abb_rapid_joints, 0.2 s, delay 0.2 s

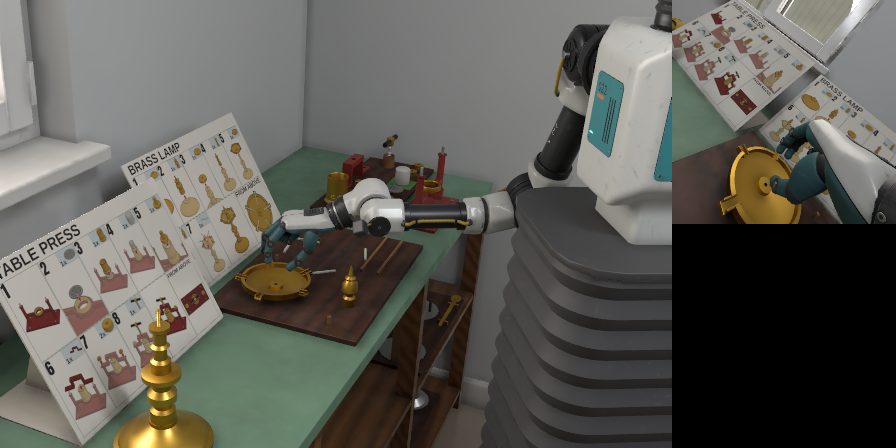R joints -1 20 90 11 -27 9, 516 -365 85, 43 -3 -90, 90 -7 43, 32, tips 15 23 124, 24 70 125, 6 70 125, -10 41 66, -21 39 59. Torso joints 443. Base. Camera 600 1090 834, -12 -90 -41, -99 11 5
MoveAbsJ [-0.8,19.6,89.7,11.3,-26.8,9.2], vmax, fine, tool0;
g_MoveTo 31.6;
Set_thumb [14.8,23.4,124.1];
Set_index [24.2,70.0,125.4];
Set_middle [6.2,70.1,125.2];
Set_ring [-9.6,40.7,66.1];
Set_little [-21.0,39.5,59.3];
Set_torso [442.9];
Set_base [0.0,0.0,0.0];

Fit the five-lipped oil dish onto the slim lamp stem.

MoveAbsJ [-3.2,30.7,89.7,51.7,-19.7,-23.1], vmax, fine, tool0;
Set_thumb [14.9,23.4,124.1];
Set_index [24.1,70.0,125.4];
Set_ring [-9.7,40.6,65.7];
Set_little [-21.0,39.3,59.3];
Set_base [0.1,0.2,0.0];
